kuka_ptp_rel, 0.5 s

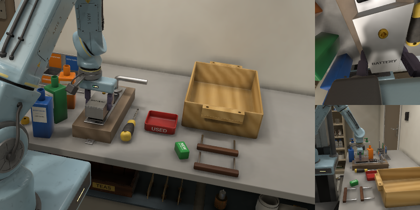R joints -69 34 21 120 -31 35 7, 96 434 88, -1 0 -100, 100 0 -1, 55. Torso joints 511. Camera 439 -476 632, -13 86 -49, 98 19 9

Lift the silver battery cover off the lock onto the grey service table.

PTP_REL {A1 2.07, A2 -3.37, A3 2.27, A4 -0.92, A5 1.05, A6 5.03, A7 -3.69}
GRIP(45.7)
